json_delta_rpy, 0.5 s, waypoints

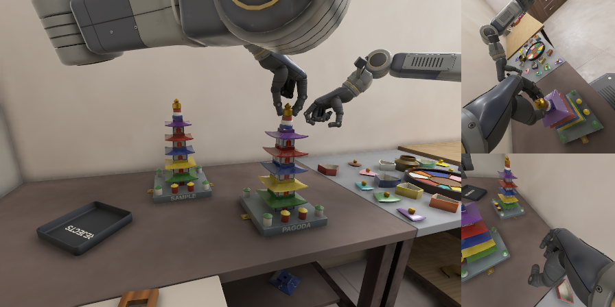R 466 -153 212, -20 28 -94, 81 58 0, 24, tips 16 20 106, 17 74 107, 6 44 74, -10 41 66, -22 39 59. L 358 37 282, 0 0 -100, -1 100 0, 18, tips 15 -30 124, 24 -63 125, 6 -63 125, -9 -40 61, -21 -40 55. Camera -125 319 334, 92 -27 -29, -28 -96 1

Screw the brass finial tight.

{"right": {"position": {"x": -0.3, "y": -0.3, "z": -0.4}, "thumb": {"thumb_x": -0.4, "thumb_y": -0.7, "thumb_z": 0.4}, "index": {"index_x": -0.1, "index_y": 0.2, "index_z": -0.2}, "middle": {"middle_x": 0.0, "middle_y": 0.0, "middle_z": 0.1}, "ring": {"ring_x": 0.0, "ring_y": 0.5, "ring_z": -0.5}, "little": {"little_x": 0.4, "little_y": 0.0, "little_z": -0.5}}, "left": {"position": {"x": -0.7, "y": -1.1, "z": -0.1}, "rotation": {"roll": -0.1, "pitch": -0.1, "yaw": -55.2}, "grip": 0.04, "thumb": {"thumb_x": 1.0, "thumb_y": -12.3, "thumb_z": -3.0}, "index": {"index_x": -1.4, "index_y": 7.9, "index_z": -2.1}, "middle": {"middle_x": 0.0, "middle_y": 5.7, "middle_z": -2.1}, "ring": {"ring_x": 0.0, "ring_y": 0.0, "ring_z": -2.7}, "little": {"little_x": -0.1, "little_y": -1.0, "little_z": -3.0}}}
